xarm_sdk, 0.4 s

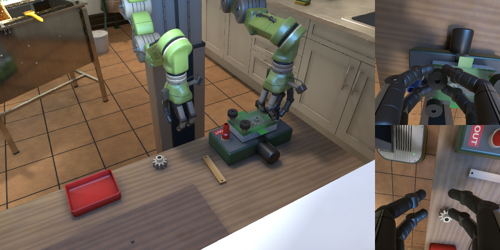R 395 -220 979, 0 0 -100, 98 18 0, 34, tips 18 -25 147, 18 25 146, -18 25 146, -18 -25 147. L 521 59 996, 0 0 -100, 8 -100 0, 11, tips 19 14 145, 18 -14 146, -18 -14 146, -18 14 145. Base. Camera 1087 -517 1548, -71 34 -61, 45 89 -3
right.set_servo_cartesian([395.4, -220.5, 979.3, -179.7, 0.1, 100.2])
right.set_gripper_position(232)
right.move_thumb(18.4, -25.4, 146.5)
right.move_index(18.4, 24.9, 146.3)
right.move_middle(-18.4, 25.3, 146.3)
right.move_ring(-18.4, -25.3, 146.6)
left.set_servo_cartesian([520.6, 58.8, 995.8, -179.9, -0.1, 4.8])
left.set_gripper_position(77)
left.move_thumb(18.5, 13.8, 145.5)
left.move_index(18.4, -13.6, 146.0)
left.move_middle(-18.4, -13.7, 145.5)
left.move_ring(-18.4, 13.8, 145.5)
base.move(0.0, 0.0, 0.0)

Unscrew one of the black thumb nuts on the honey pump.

right.set_servo_cartesian([395.4, -220.4, 979.3, -179.7, 0.1, 100.2])
right.set_gripper_position(235)
right.move_thumb(18.4, -24.8, 146.5)
right.move_index(18.4, 24.8, 146.3)
right.move_middle(-18.4, 25.7, 146.4)
right.move_ring(-18.4, -24.7, 145.8)
left.set_servo_cartesian([520.7, 58.8, 995.9, -180.0, -0.1, 2.4])
left.set_gripper_position(159)
left.move_thumb(18.5, 19.0, 145.4)
left.move_index(18.4, -20.2, 146.0)
left.move_middle(-18.4, -20.5, 146.0)
left.move_ring(-18.4, 20.4, 145.5)
base.move(0.0, -0.1, 0.0)
